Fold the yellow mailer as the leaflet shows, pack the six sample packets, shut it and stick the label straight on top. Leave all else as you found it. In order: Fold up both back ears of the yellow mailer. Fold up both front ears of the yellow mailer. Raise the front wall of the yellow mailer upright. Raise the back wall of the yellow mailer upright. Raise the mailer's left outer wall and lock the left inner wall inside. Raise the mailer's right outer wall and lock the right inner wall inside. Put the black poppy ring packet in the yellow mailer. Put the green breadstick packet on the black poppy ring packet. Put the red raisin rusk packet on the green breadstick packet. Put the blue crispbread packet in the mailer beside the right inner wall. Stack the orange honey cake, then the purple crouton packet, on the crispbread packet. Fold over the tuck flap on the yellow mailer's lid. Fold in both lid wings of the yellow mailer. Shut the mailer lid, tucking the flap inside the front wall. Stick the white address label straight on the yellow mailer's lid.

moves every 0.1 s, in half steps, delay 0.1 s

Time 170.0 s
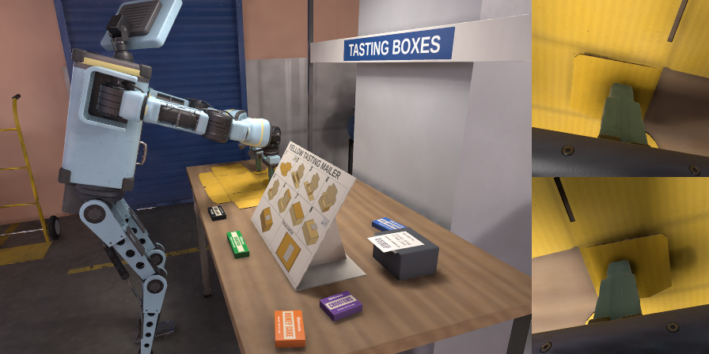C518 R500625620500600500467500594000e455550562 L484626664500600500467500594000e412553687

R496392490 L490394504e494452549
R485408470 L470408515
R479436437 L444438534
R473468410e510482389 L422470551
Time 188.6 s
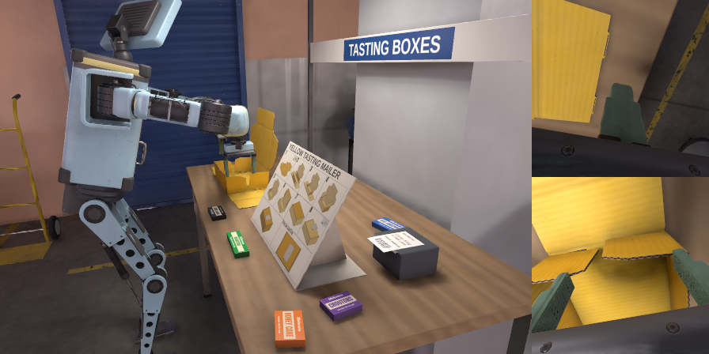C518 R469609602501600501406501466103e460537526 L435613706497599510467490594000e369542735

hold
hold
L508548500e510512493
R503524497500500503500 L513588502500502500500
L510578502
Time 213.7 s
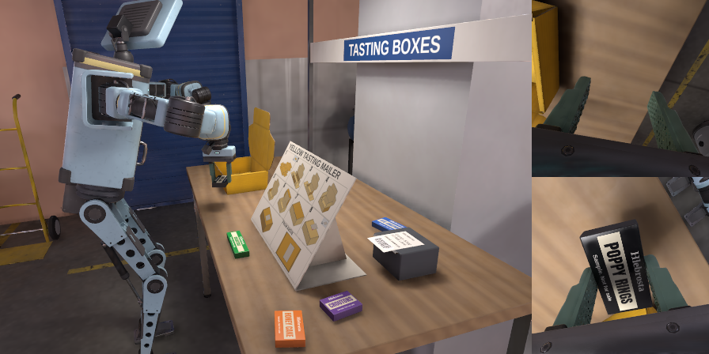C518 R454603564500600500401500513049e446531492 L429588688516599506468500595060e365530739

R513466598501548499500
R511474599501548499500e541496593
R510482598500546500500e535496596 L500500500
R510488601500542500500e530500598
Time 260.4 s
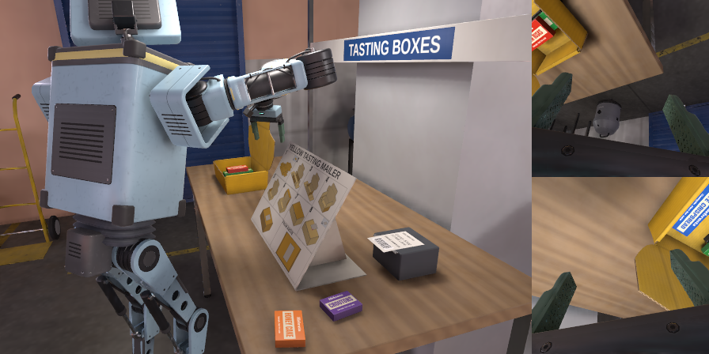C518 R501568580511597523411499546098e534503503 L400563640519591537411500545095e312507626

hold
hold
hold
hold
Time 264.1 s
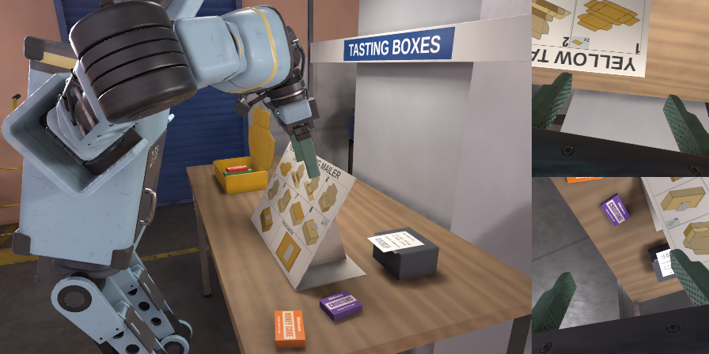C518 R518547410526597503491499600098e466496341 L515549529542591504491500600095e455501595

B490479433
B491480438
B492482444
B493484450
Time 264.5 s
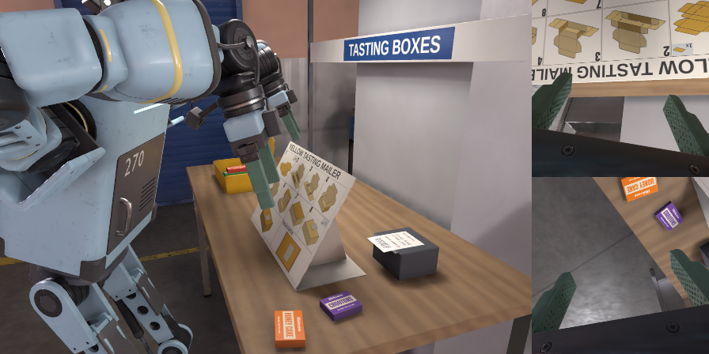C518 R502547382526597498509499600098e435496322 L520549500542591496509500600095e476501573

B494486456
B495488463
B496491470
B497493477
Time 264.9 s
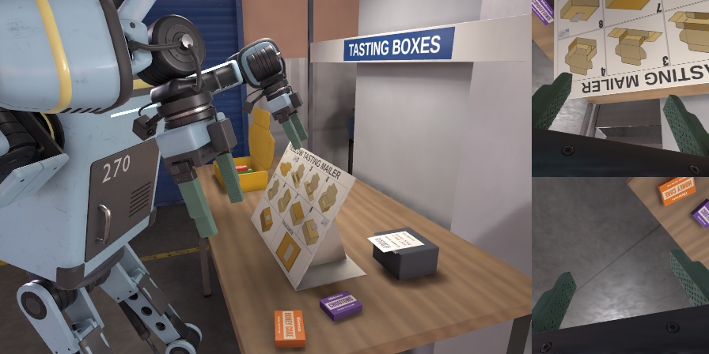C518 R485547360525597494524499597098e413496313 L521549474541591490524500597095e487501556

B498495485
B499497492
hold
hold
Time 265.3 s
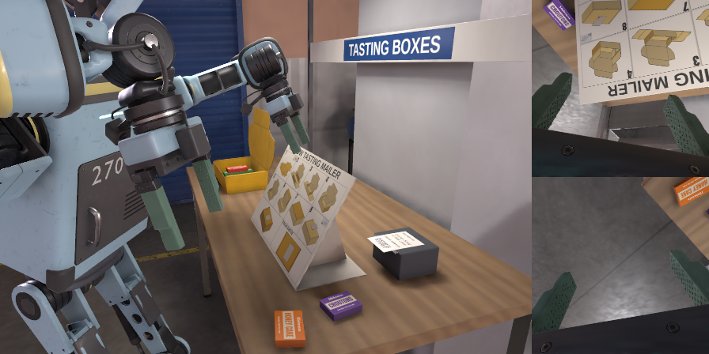C518 R479547354525597493529499596098e404496310 L521549465540591488529500596095e491501549

L500506497
L497530470500492500500
L490556440501486501500
L488568426501482501500
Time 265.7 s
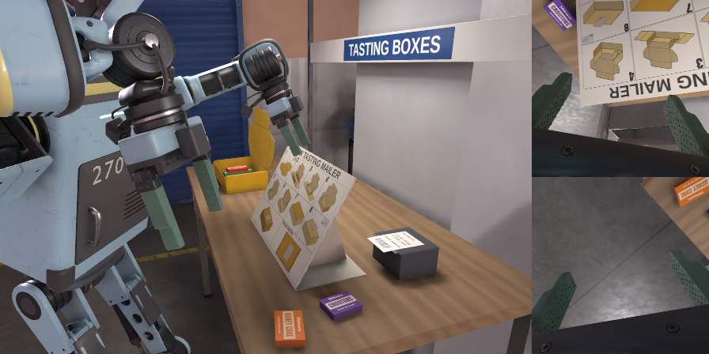C518 R479546355525597493529500596098e405496310 L521552463540591488527500596095e493502546

L489568425500482500500
L489568428500482500500e532518406
L489566428500482500500e526520402
L491566426500480500500e520526399
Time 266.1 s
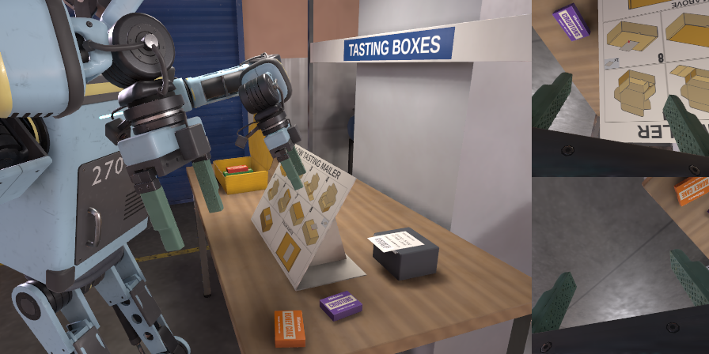C518 R479547354525597493529500596098e405496310 L518567447541591495514500599095e501506526

L491566423500480500500
L492566425500480500500
L494564426500478497500
L494568426500476497500
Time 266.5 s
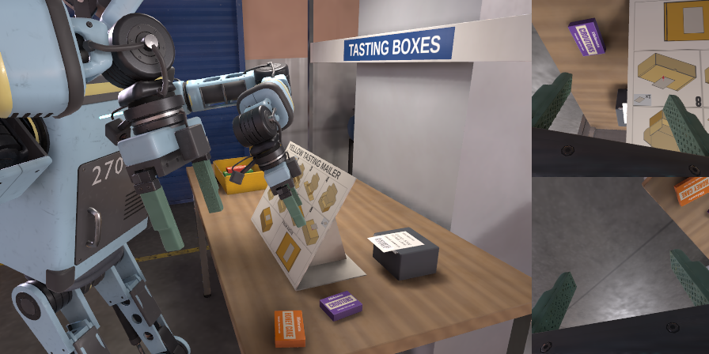C518 R479547354525597493529500596098e405496310 L516581430541591501499499600095e505513505

L498568425500474497500
L506568428500472497500e477548403
L516570435500468494500e469550406
L532572453500462492500e464556418
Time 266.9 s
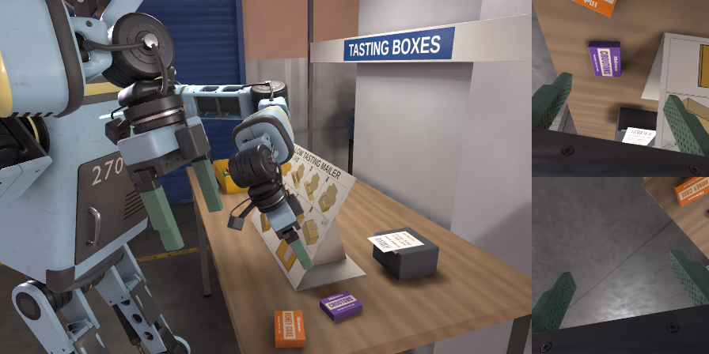C518 R479547354525597493529500596098e405496310 L515596414541590511479498598095e501524483

L543568470500460492500e464556432
L533544488499474496500e477536461
hold
L504498502499498499500
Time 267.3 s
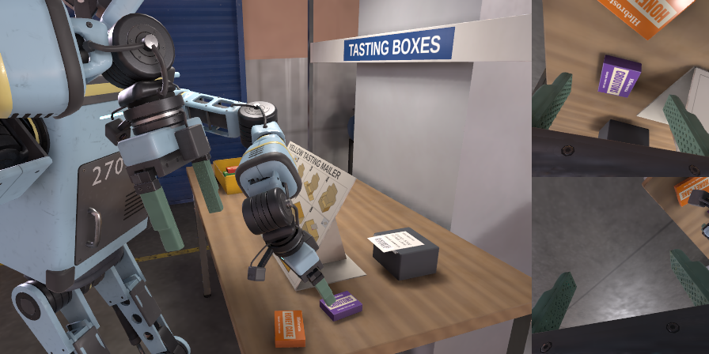C518 R479547354525597493529500596098e405496310 L522610407541589522455499589095e494535468

hold
hold
L529522519500504500495
L555546538500508500484
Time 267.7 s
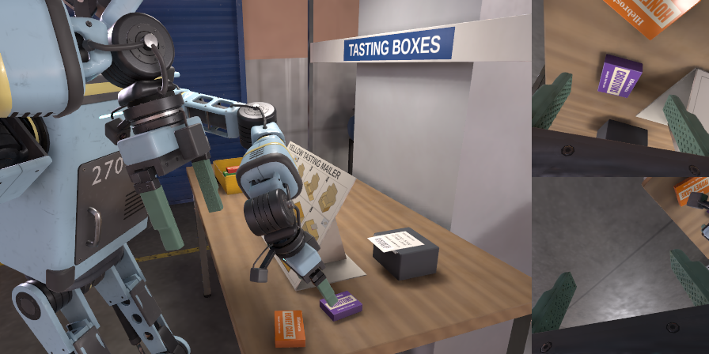C518 R479547354525597493529500596098e404496310 L522609407541588522454500589095e494534468

L561566544500508500500
L550568533500504500484
L533554518
L518532508
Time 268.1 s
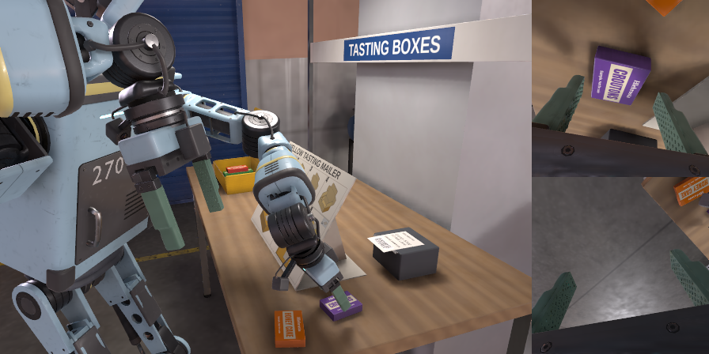C518 R479547354525597493529500596098e405496310 L534622415542589520457499590065e495542473

L507524507
L504508502500502500482
hold
hold
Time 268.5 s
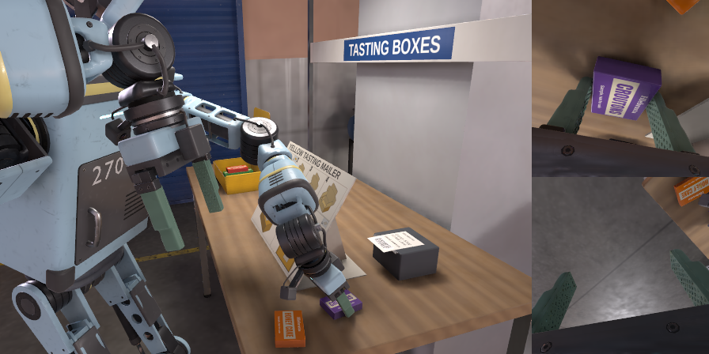C518 R479547354525597493529500596098e405496310 L536627416542589520458500591054e494545473

L500498500
hold
hold
hold
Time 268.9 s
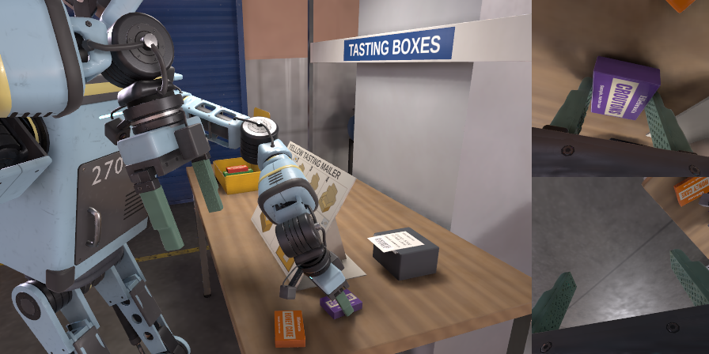C518 R479547354525597493529500596098e404496310 L536626416542588520458500591053e494545473

hold
R503504503500496500500 L500494500
R522522518494474505500 L500470500e508474503
R544542532490452510500 L496444498e515456510
R554554543490442512500 L485422490499510501500
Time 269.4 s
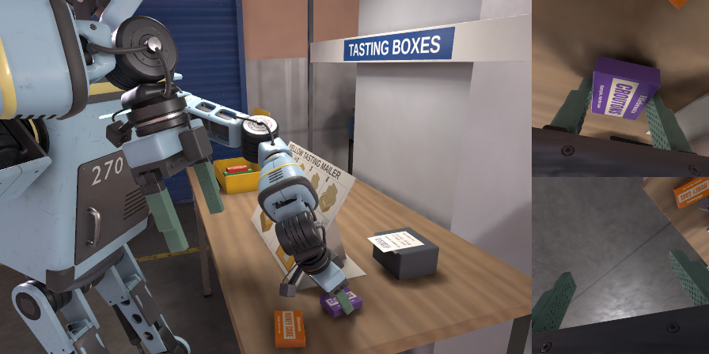C518 R480548356524597493521501598098e407496311 L536624416542588520458500591053e495542474

R551558545490438512500 L469412485500522503500
R547556544491438511500 L463402490500528503500
R541558541491438511500 L459404503500526503500e520432542
R540560542493438510500 L461408517500526503500e518430549
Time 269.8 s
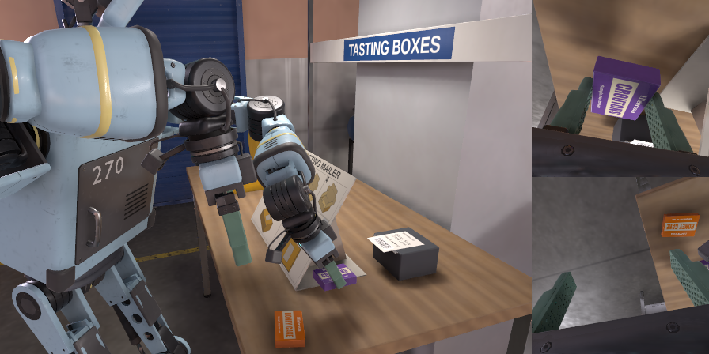C518 R490559364518598495481508598098e424498317 L532608414544589514469500595053e500530480

R538562544493438510500 L462410527501526501500
R534564542494440508500e558526536 L462414539501526501500
R530564540495438510500e554526537 L462414544501526501500
R527568540495438510500e551534537 L462418553501528501500
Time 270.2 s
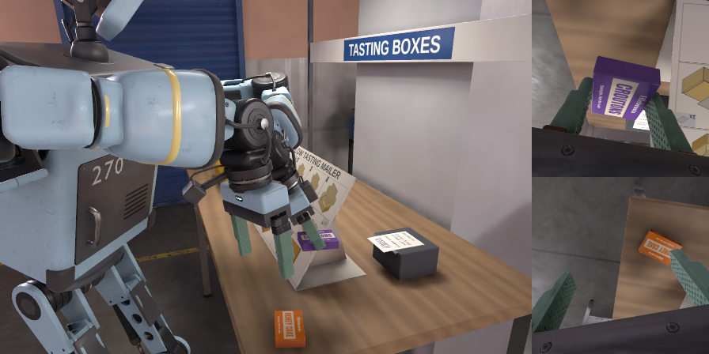C518 R500574374511599497435510575098e438503324 L523585419545589504490500600053e503516492

R524568540497438508500e547538538 L464424558500528500500
R520572539500438508500e543542537 L468428566500526500500
R519574540500438508500 L471432571500528500500
R513578537500438508500 L472442576501528499500
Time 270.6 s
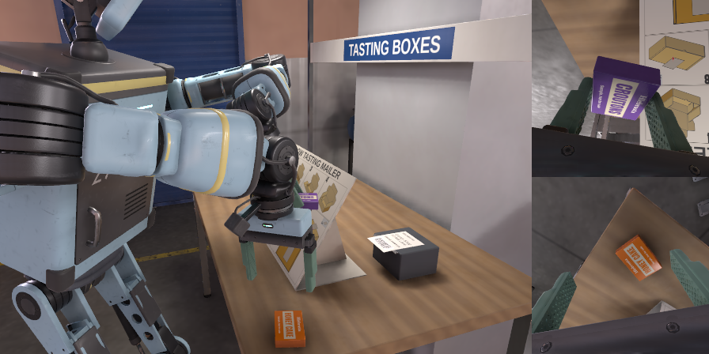C518 R504587382506600498409506542098e448511333 L516570430545589496508500600053e503505510

R512572536501442507500 L477446574500526497500
R506544521501464504500 L484468548500518497500
R501516507 L495490518
L500500500
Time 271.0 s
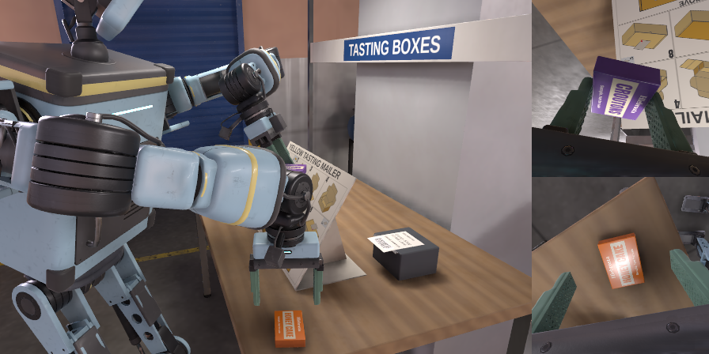C518 R507603390499600500400499499098e455521340 L511557446545588486529500596053e499501529

hold
hold
hold
hold
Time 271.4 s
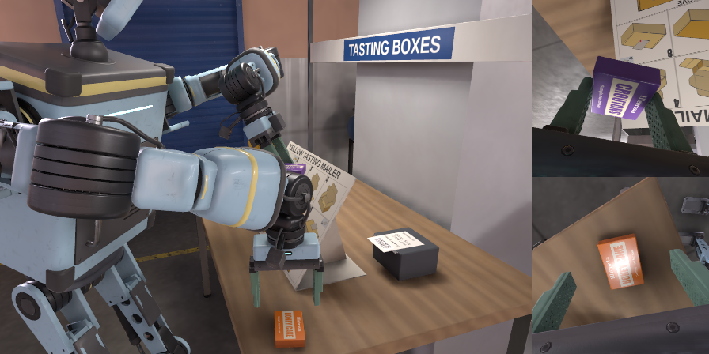C518 R507604390500600500400500498098e455521340 L511557446545588486529500596053e499501529

R500498500 L500500500
hold
L501500501
hold
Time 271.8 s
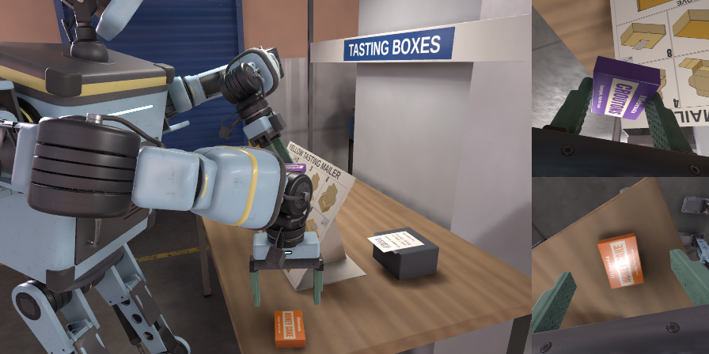C518 R507603390500600500400500498098e455521340 L511557446545588486529500596053e499501530

hold
R503536527
R508574550500502500484e528540548
R508598550e528554553
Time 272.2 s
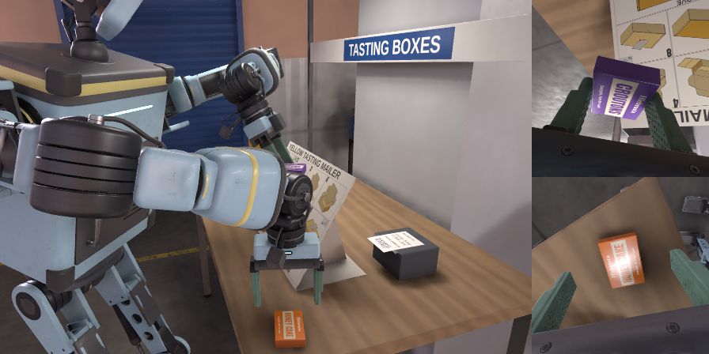C518 R507606392500600500400500499098e456523342 L511557446545588486529500596053e499501530

R508596531499500499477e517558542
R501574516e508546526
R498540504501500499500e502524511
R501516499
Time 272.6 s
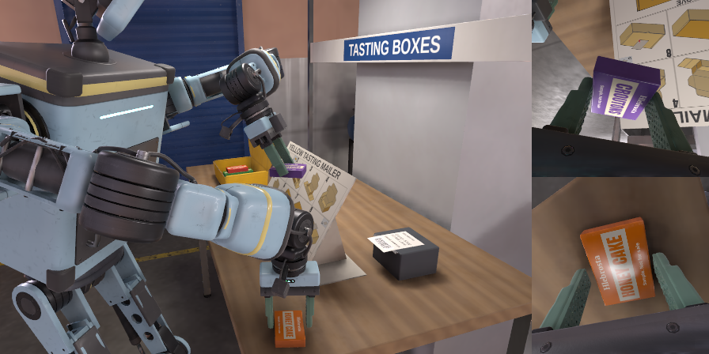C518 R508625399499600499400499499066e460534351 L511558446545588486529500596053e499501530

R499506499500500500482
hold
hold
hold
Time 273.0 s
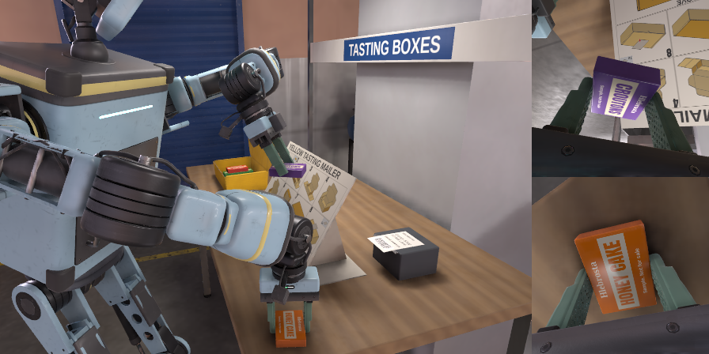C518 R508627399500600500400500499058e460535351 L511557446545588486529500596053e499501530

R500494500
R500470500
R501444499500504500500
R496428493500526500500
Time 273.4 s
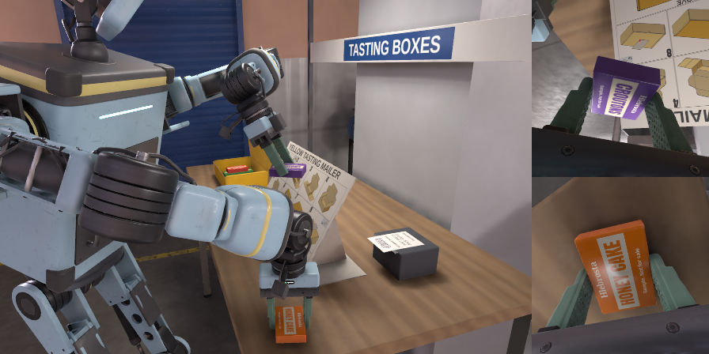C518 R509623399500600500400500499057e460534351 L511557446545588486529500596053e499501530

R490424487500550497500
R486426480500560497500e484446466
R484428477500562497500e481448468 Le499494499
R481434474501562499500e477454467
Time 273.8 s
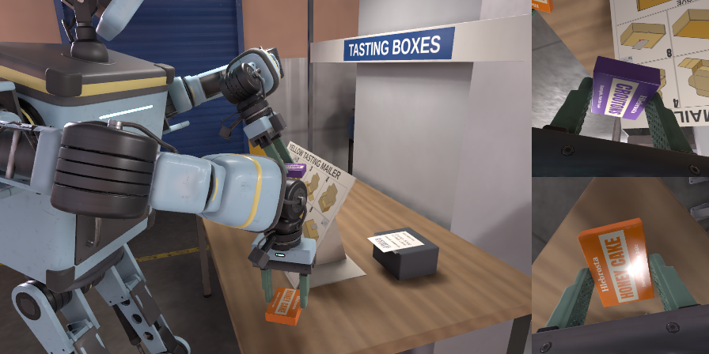C518 R507609396502600500404502529058e457523344 L511557446545588486529500596053e499501530

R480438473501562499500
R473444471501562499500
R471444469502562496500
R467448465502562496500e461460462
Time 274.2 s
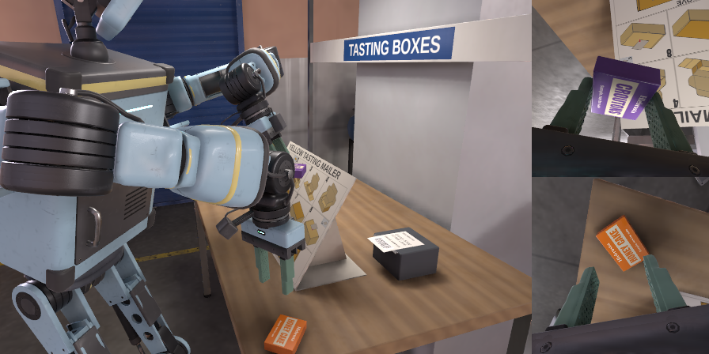C518 R501593390504600499432503574048e452514337 L511558446545588486529500596053e499500530

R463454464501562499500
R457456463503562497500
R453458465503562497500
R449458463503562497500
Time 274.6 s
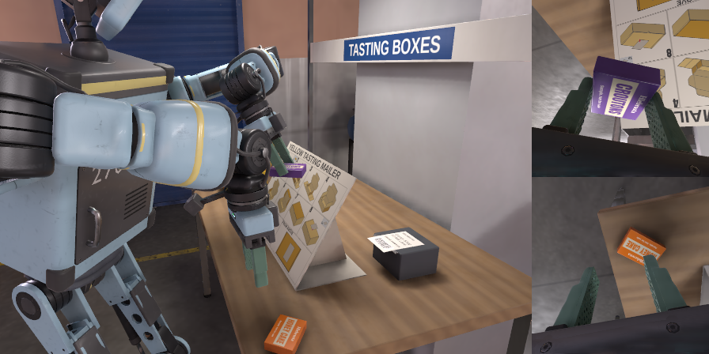C518 R493583382506600498473503596048e442507328 L511558446545588486529500596053e499500530

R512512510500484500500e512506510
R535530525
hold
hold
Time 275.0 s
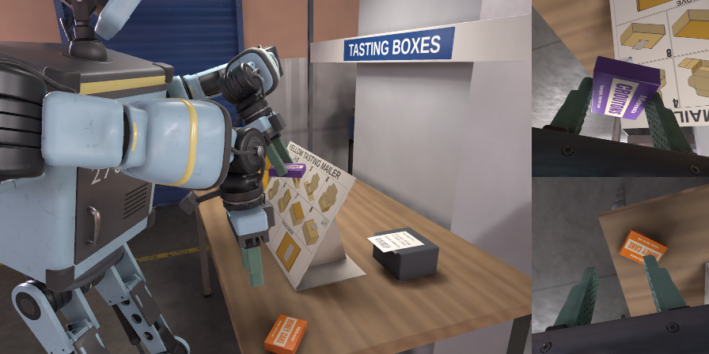C518 R493584382507600499472503596048e441507327 L511558446545588486529500596053e499500530

hold
R511528512500474503540
R529554525498448504540
R536566529497438506540
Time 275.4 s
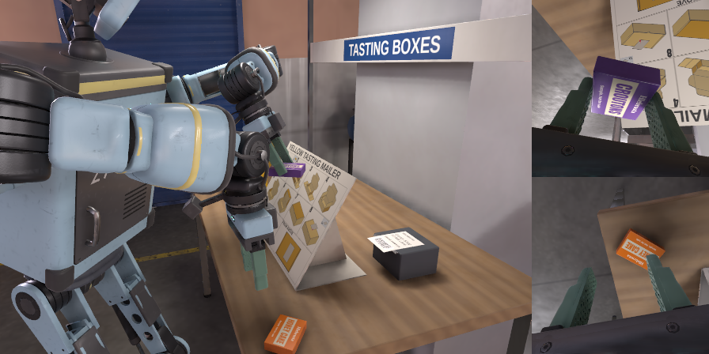C518 R495587384505600499460503592060e442508328 L510557446545588486529500596053e499500530

R536562529498438504531
R530564529500440503500e537538539
R529566528500440503494e536538541
R529574525498444504500e533546543
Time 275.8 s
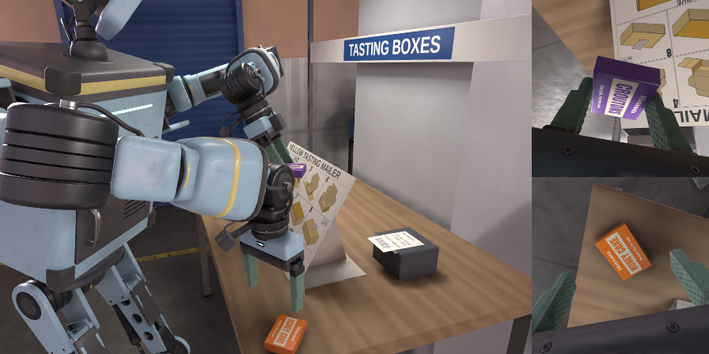C518 R502601390502600500423502564098e451517336 L511557446545588486529500596053e499500530

R526586522498450504500e530556543
R518592513500468500500e520558536
R507594504500486500492e511558526
R503566500
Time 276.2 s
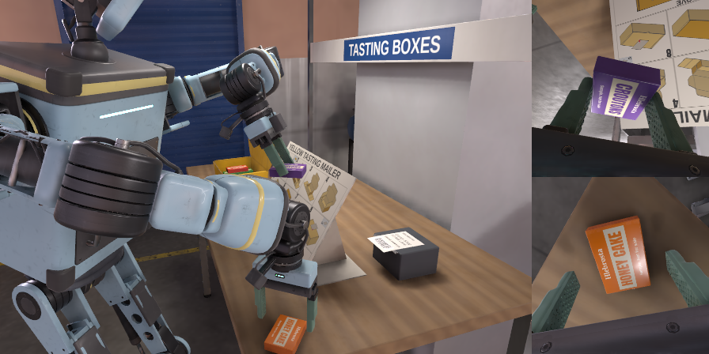C518 R506618394499600500408500539090e457529345 L511558446545588486529500596053e499500530

R499542501
R500516500
hold
hold
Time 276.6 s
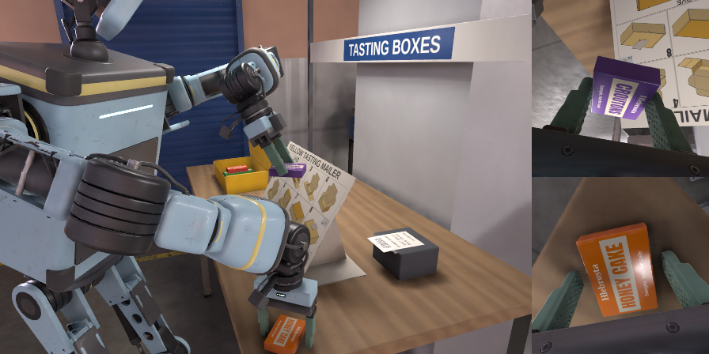C518 R507628394500600500407500537082e458535347 L511557446545588486529500596053e499500530

R500500500500500500464
hold
hold
hold
hold
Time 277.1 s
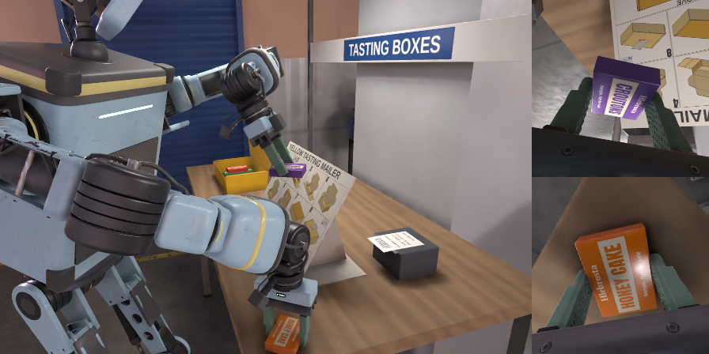C518 R507628394500600500407500537058e458535347 L511557446545588486529500596053e499500530

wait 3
R500494500
R500466500
R500440500 L500500500
R501452499
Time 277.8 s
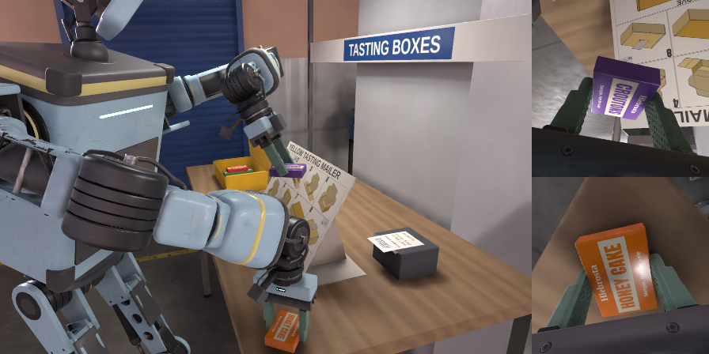C518 R507623394500600500407500537057e458533346 L511557446545588486529500596053e499500530

R500482500
hold
hold
hold
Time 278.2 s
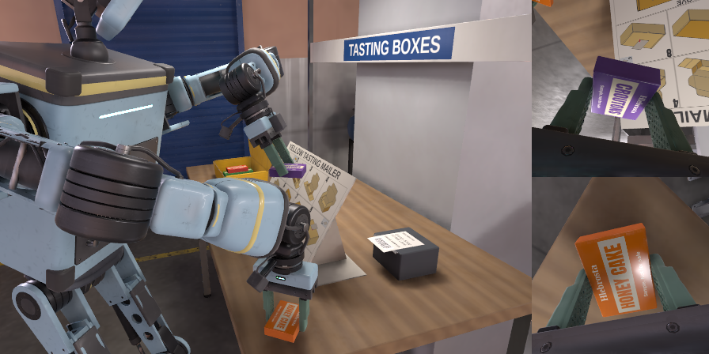C518 R507619394500600500407500537057e457530345 L511558446545588486529500596053e499500530

hold
R492470494500528497500e493474487
R483440488500556497500e485454473
R481426485499564496500e481448468
R478432488500564497500e480456470
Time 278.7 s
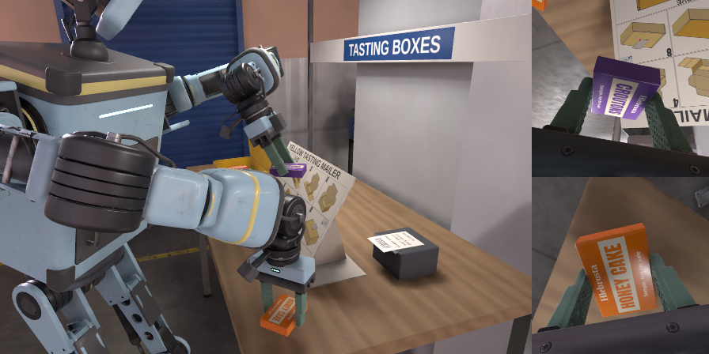C518 R506615393501600500413501550057e456525342 L511557446545588486529500596053e499500530

R482430487502564496500e478454471
R481428485502566496500
R478430485502566496500
R479430487503566497500
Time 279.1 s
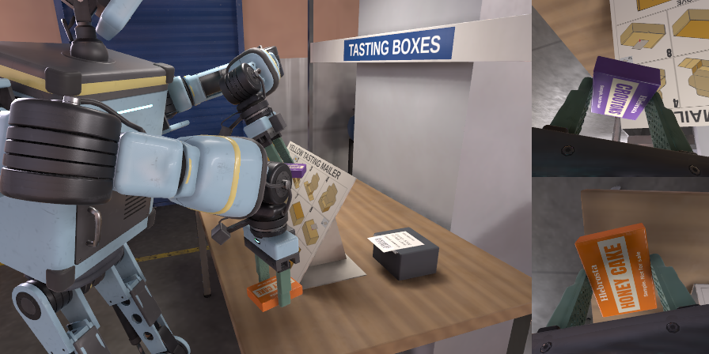C518 R501599390504600499447503585057e451515336 L511558446545588486529500596053e499500530

R482430487503566497500e474454481
R482430487503564497500
R479430487503564494500
R481436488503560494500
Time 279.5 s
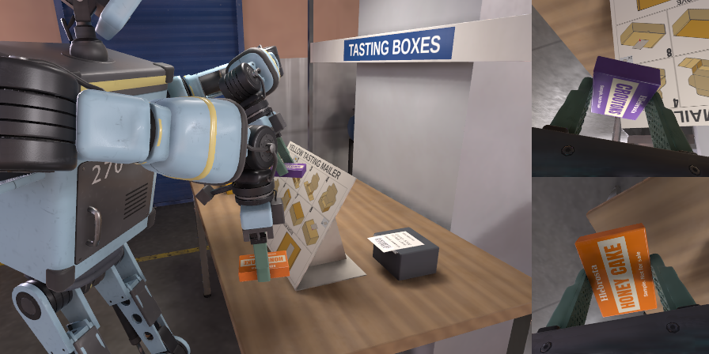C518 R497584387507600498494502600057e445506331 L511557446545588486529500596053e499500530

R489458491503538497500
hold
hold
hold
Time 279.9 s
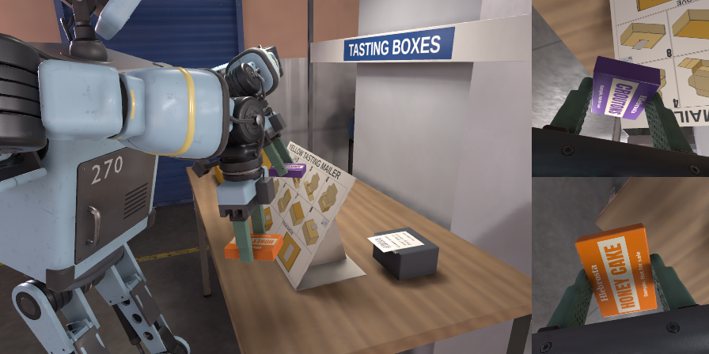C518 R494573385508600498529500596057e441501328 L511558446545588486529500596053e499500530

hold
hold
hold
B499502501
B498505503
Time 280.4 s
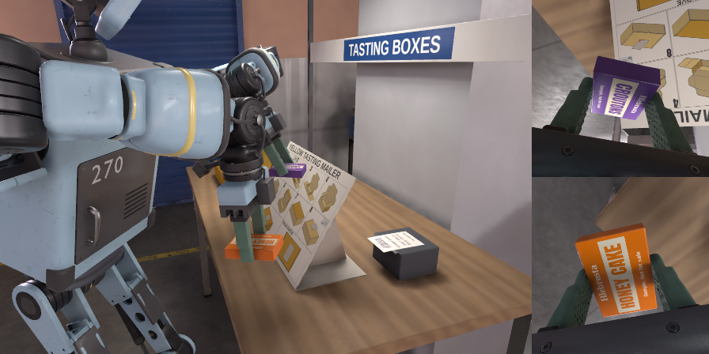C518 R494573385508600498528500596057e441501328 L511557446545588486529500596053e499500530

B498507504
B497509505
B496512507
B495514508
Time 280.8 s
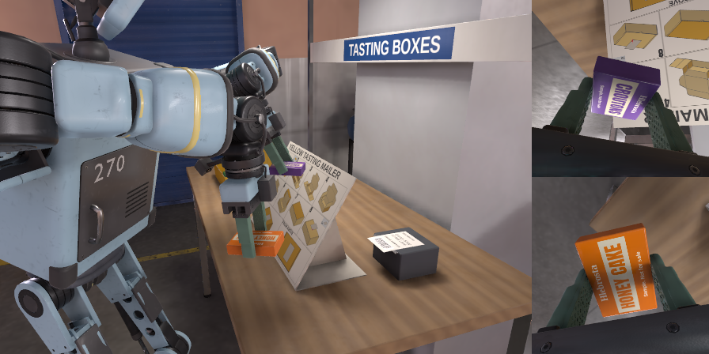C518 R495573389508600498527500596057e442501332 L511557450545588487528500596053e498500534

B495516509
B494518511
B493520512
B492522513
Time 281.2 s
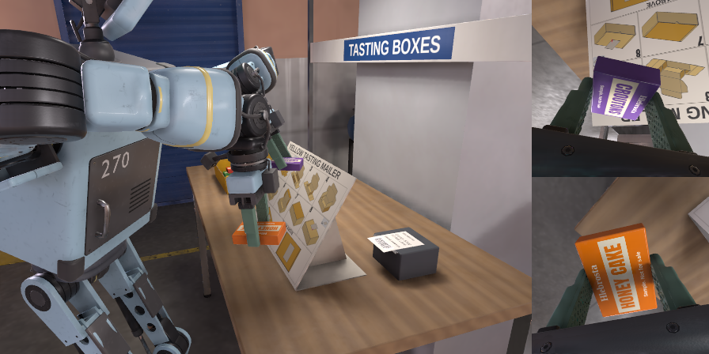C518 R496573399508600498524500597057e445501340 L510557461546588488525500597053e495500544

B491525514
B490527515
B490528516
B490529518
